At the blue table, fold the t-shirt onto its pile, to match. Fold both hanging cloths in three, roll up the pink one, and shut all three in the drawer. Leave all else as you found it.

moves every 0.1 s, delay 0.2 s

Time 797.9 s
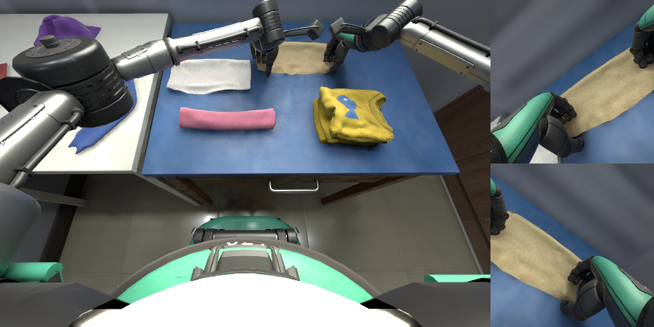C569 R569605374494600508500492600037t514517625i521569625m504570625r487570621l472575610e612548272 L519605373506600508499508400038t515483625i521430625m504431625r487432622l472429609e445551298 E500556

R501504501502500500500t500507500i500495500m500495500r500496500l500495500 L500504503503500500500t500493499i500504500m500505500r500506500l501505500
R501504502503500500500t500507500i500495500m500495500r500496500l500495500 L499504502503500500500t500493500i500504500m500505500r500506499l501505500
R500504502503500499500t500508499i500495500m500495500r500496500l500494500 L499503502503500500500i500504500m500505500r500506499l500505500
R500505501504500499500t500508499i500495500m500495500r500496500l500494500 L499504502503500501500t500495500i500504500m500505500r500506500l500505500
R501505501504500500500t500507500i500495500m500495500r500496500l500494500 L499504502504500501500t500493500i500504500m500505500l500505500
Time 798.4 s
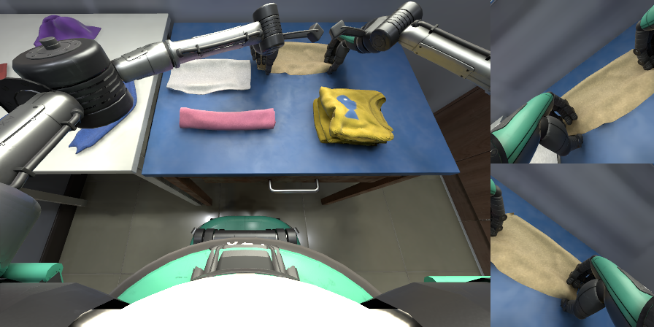C569 R569605374494599511500489599026t515521625i521562625m504563625r488564621l472569610e613549271 L519605373506599511500511401025t515477624i521436625m504438625r487441622l473436609e445551298 E500556

R501504501505501500500t500506500i500495500m500495500r500496500l500494500 L499505501505500501500t500492500i500504500m500505500r500505500l500505500
R501505501506501500500t500506500i500495500m500495500r500496500l501494500 L499505502506500500500t500492500i500504500m500505500r500506500l500505500
R501505501507500500500t499507500i500494500m500495500r500496500l501494500 L500505501508500500500t500493499i500504500m500505500r500506500l500505500
R501505501509500500500t500506500i500494500m500495500r500495500l500494500 L499505501510500500500t500493499i500504500m500505500l500505500e495503499
R501505501509500500500t499506500i500494499m500494500r500495500l500494499 L500505500509500500500t500494500i500505500m500505500l500505500e496502500
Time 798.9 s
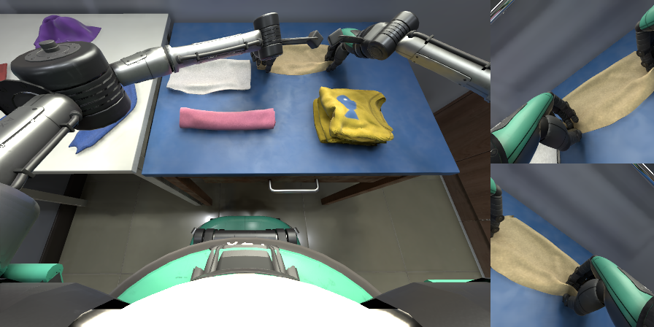C569 R569605375494598520500480598009t515530625i521554626m504554626r487557621l472558610e614550269 L519605374506598519500519402009t515469625i521443625m504446625r487450622l472445609e443552298 E500556

Rt499507499m500494499r500495500l500494499 Li500505500m500505500l500504500
R501506501t500508499m500495499r500495500 Lt499496501i500505500
Rt501517495i499491497m501495498r500495500 L499504502t500495500i500506499
Rt503532487i498484493m501491495 Lt500493500
Rt505542479i497478489m501488493 Li500503499
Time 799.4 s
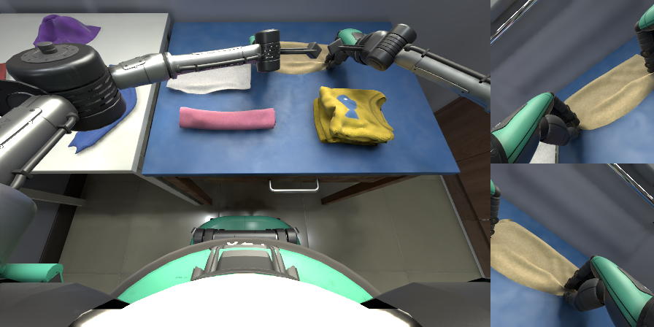C569 R569604375494596529500471596001t515533626i521549625m504549626r487549622l472550609e616551266 L520605374506596529500529404000t515462625i521448626m504451627r487453622l472451609e441552297 E500556

Lt501482493i499510496m501506496
Lt503469485i497517492m501510494
Lt505459477i496522489m501513493
Lt505463479
Lt506468481i496517491
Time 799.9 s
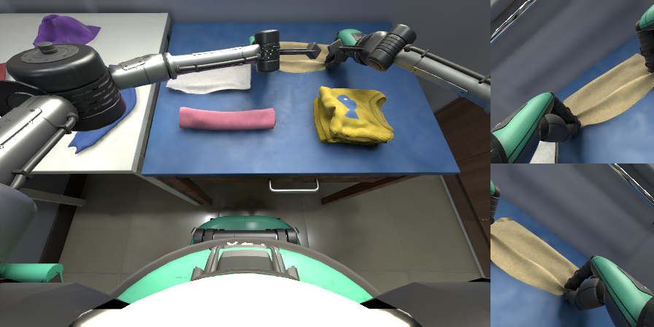C569 R569605375494596529500471596000t516535625i521549625m506548625r487547622l472549609e615551266 L519605374506596529500529404000t514455624i523454624m503452626r487453622l472451609e441552297 E500556

hold
Li496519490
Lm500514492
hold
R501503501 L499501502
R501501501 L499499502
R501498501 L499496503
R501495501 L499493502
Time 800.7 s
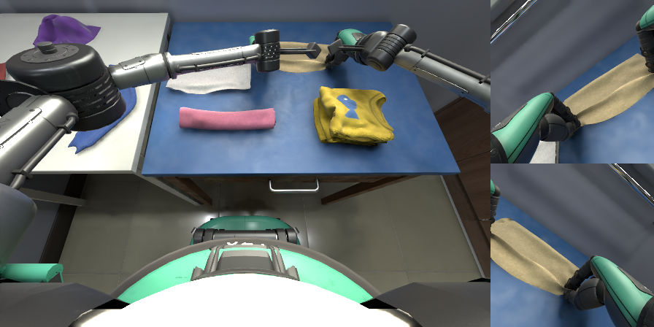C569 R569605375494596529500471596000t516535625i521549625m507548625r487547622l472549609e615551266 L519605374506596529500529404000t514451623i522453625m505450627r487453622l472451609e441552297 E500556

R501491502 L499490502
R500489502 L499489502
R500488503 L500488503
R501487503e501492503 L500488504
R501485505 L500486505
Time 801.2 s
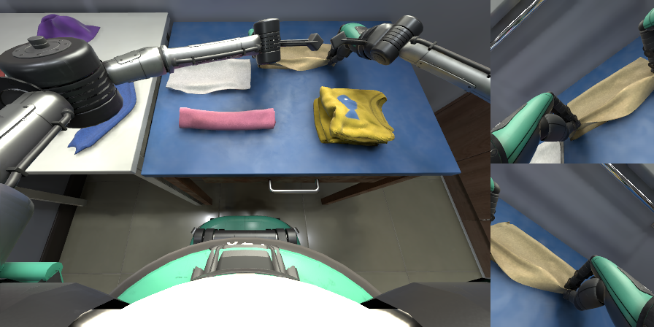C570 R569601375494596528500471596000t516535625i521549625m507548625r487547622l472549609e616550266 L519601375506596528500529404000t514451623i522453625m505450627r487453622l472451609e441551297 E500556

R501483506 L499484506
R500482507 L499481507
R500482507 L499482507
R500488504 L500489505
L500496502
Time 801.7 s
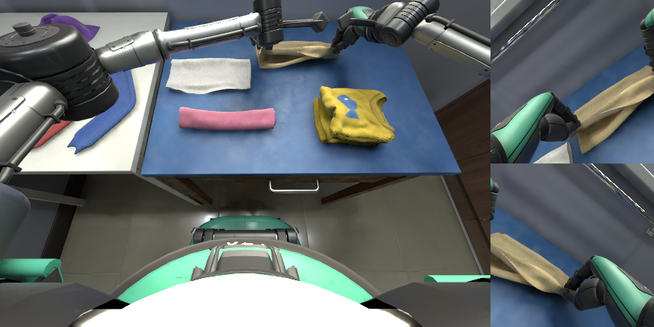C570 R570594378494596528500471596000t516535625i521549625m507548625r487547622l472549609e616546267 L519594377506596528500529404000t514451623i522453625m505450627r487453622l472451609e441547298 E500556

R500500500
hold
hold
hold
hold
hold
hold
hold
hold
hold
hold
hold
hold
hold
hold
L500499500
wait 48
R500503498501500500500 L500503495503499500500
R499507496 L500506491505500500500e495502499
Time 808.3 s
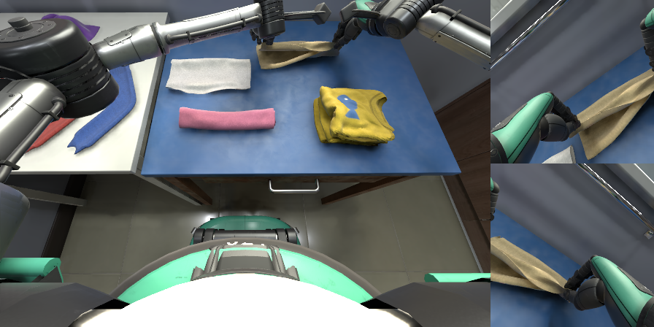C570 R570591379494596528500471596000t516536625i521550625m507548625r487547622l472549609e615546268 L519591379506596528500529404000t514451623i522453625m505450627r487453622l472451609e441546298 E500556

R499510495501500500500 L500509489506500500500
R499509496 L500508490506500500500
R500509496501500500500 L501509490506500500500
R500509496 L501508491506500500500
R500508496 L500508492506500500500
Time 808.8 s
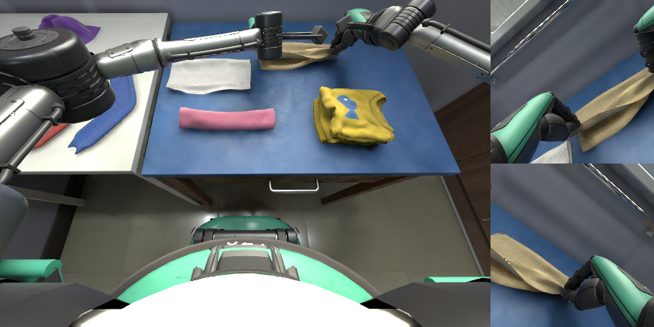C569 R569595378494595530500470595000t516536625i521550625m507548625r487547622l472549609e616547267 L519594375505593537500537407000t514451623i522453625m505450627r487453622l472451609e439548298 E500556

R500508497 L500508492505500500500
R499507497 L500508493505500500500
R499507497 L501508493505500500500
R499507497 L500508493505500500500
R500508497 L500508494505500500500
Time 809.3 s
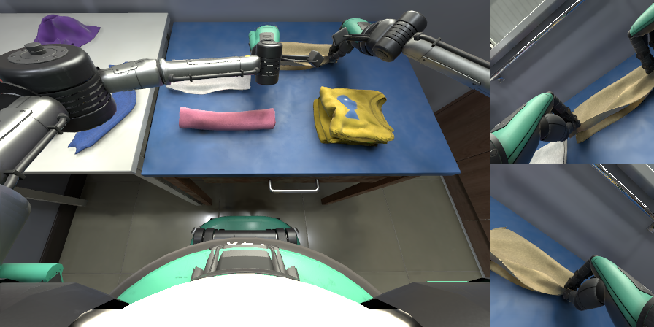C569 R570599376494595530500470595000t516536625i521550625m507548625r487547621l472549609e616549266 L519598372505589545500545411000t514451622i522453625m505450627r487453622l472451609e437552296 E500556

R500507498 L500508495505500500500
R500506498 L501508495504500500500
L501505496503500500500
hold
R500500500
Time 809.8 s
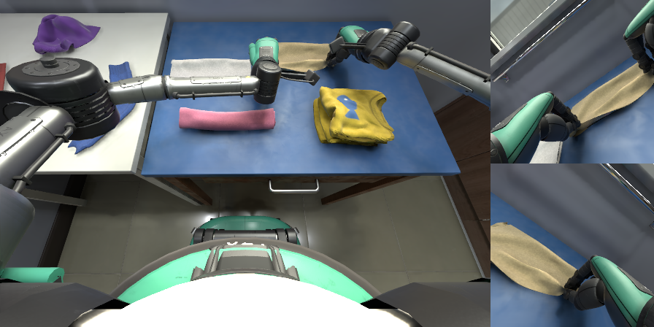C570 R569603375494595530500470595000t516536625i521550625m507548625r487547622l472549609e616550265 L519602369505585552500552415000t514451622i522453625m505450627r487453622l472451609e437556295 E500556

hold
hold
Lt505475485i497515492m500511493r500498500l500498500
L500499499499500500500t502496496i499501498m499495498r500492500l498491501
L500498498498500500500t502522503i500480502m500485500r498474502l499479501e499495502
L499498497497500500500t503528504i500476502m502477499r499475500l500478500
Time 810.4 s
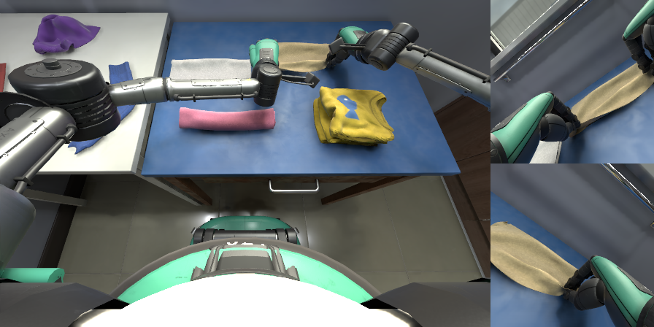C569 R569603375494595530500470595000t516536625i521550625m507548625r487547622l472549609e616550265 L519603369505585553500553415000t514450622i522453625m504450627r487453622l472451609e437556295 E500556

L499498498497500500500t504534504i500480502m502480499r501482499
L500498498496500500500t501517501i499488500m501489499r501494498l501492499
L500497497495500500500t500506500i499494499m500497500l501496499
L500497497494500500500
L500495498492500501500
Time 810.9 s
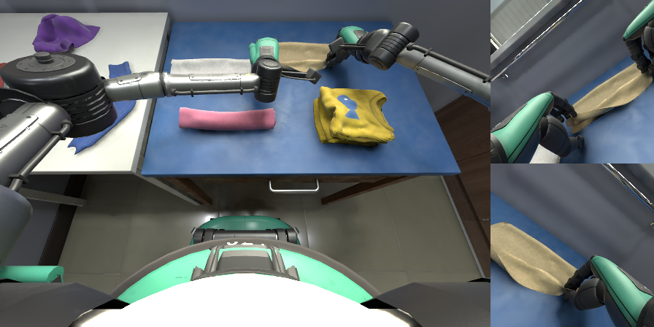C570 R569603375494595530500470595000t516536625i521550625m507548625r487547622l472549609e616550265 L519602367505588548500548412040t516482625i521428626m504425625r487425621l472425609e437554295 E500556

L500493499490500500500l500499500
L500490502488500500500
L500489504486500500500
L501488506485500500500
L501490508485500500500
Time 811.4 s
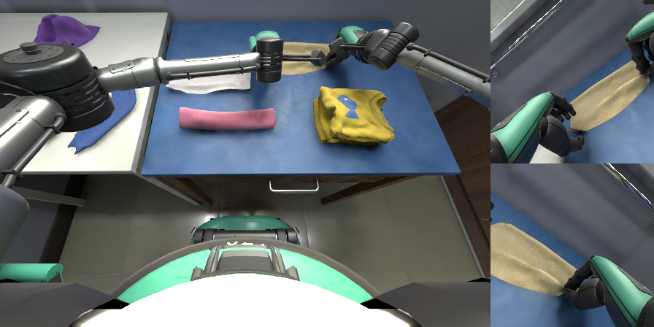C570 R569603375494595530500470595000t516536625i521550625m507548625r487547622l472549609e616550265 L519599367505594533500533406040t516481625i521426625m504426626r487425621l472423609e437552296 E500556

L501493510488500501500e512488504
L501497511490500500500e513490504
L502499513491500500500
L501501515492500500500
L501501517494500500500
